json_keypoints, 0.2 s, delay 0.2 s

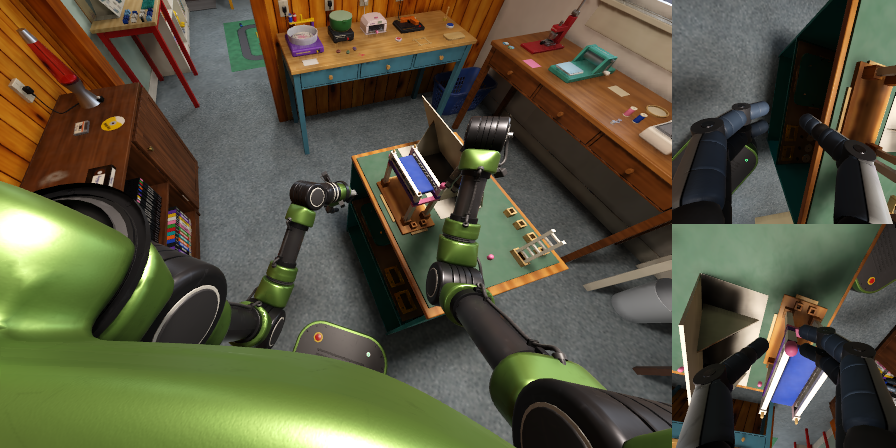R 658 -202 263, 2 1 -100, -85 53 -1, 33, tips 0 -26 146, 12 25 147, -12 24 147. L 556 143 141, 37 -3 -93, 61 -75 26, 34, tips 0 26 146, 12 -25 146, -12 -25 146. Base. Camera 98 20 835, 47 15 -87, 30 -96 0
{"right": {"points": [656.0, -202.8, 382.5, 681.0, -215.8, 262.9, 635.9, -187.5, 262.2], "thumb": [0.0, -25.8, 146.0], "index": [11.5, 24.6, 147.1], "middle": [-11.5, 24.4, 147.1]}, "left": {"points": [511.8, 146.0, 252.0, 572.5, 122.7, 147.6, 539.9, 162.8, 133.5], "thumb": [0.0, 26.1, 145.5], "index": [11.5, -24.5, 146.2], "middle": [-11.5, -24.6, 146.2]}, "base": [0.0, 0.0, 0.000]}

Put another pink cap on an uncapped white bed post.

{"right": {"points": [616.9, -294.4, 335.3, 638.7, -312.4, 215.6, 602.3, -273.2, 215.0], "thumb": [0.0, -25.9, 146.0], "index": [11.5, 24.8, 147.0], "middle": [-11.5, 24.6, 147.1]}, "left": {"points": [511.6, 145.5, 252.1, 572.3, 122.4, 147.8, 539.7, 162.4, 133.6], "thumb": [0.0, 26.4, 145.6], "index": [11.5, -24.3, 146.2], "middle": [-11.5, -24.7, 146.1]}, "base": [0.0, -0.2, 0.000]}
